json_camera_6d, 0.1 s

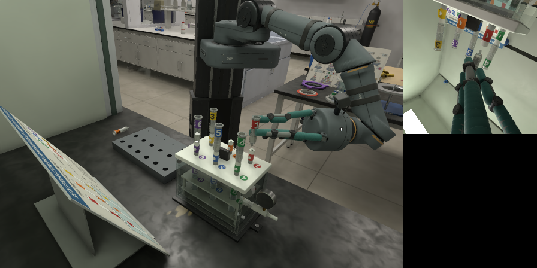R 126 -13 544, -98 -2 -18, -2 100 -2, 23. Camera 485, 5 -88 -48
{"arm": {"position": [0.126, -0.013, 0.544], "rotation": [-0.182, 0.019, 0.983, -0.015, 1.000, -0.023], "gripper": 0.023}}

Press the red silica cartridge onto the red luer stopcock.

{"arm": {"position": [0.127, -0.011, 0.545], "rotation": [-0.181, 0.020, 0.983, -0.016, 1.000, -0.023], "gripper": 0.000}}
